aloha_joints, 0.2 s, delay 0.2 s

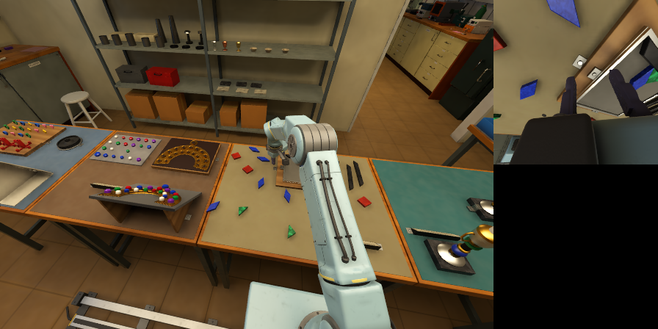R joints -16 59 2 66 -26 62 -40, 699 178 58, 8 -8 -99, 72 -69 11, 46. Torso joints 533. Base. Camera 20 198 703, 70 12 -71, 17 -99 0
[-0.285, 1.022, 0.032, 1.158, -0.450, 1.074, -0.703, 0.63, 0.533, 0.000, 0.000, 0.000]

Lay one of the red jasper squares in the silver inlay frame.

[-0.399, 1.067, 0.071, 1.059, -0.435, 1.188, -0.669, 0.63, 0.533, 0.000, 0.000, 0.000]
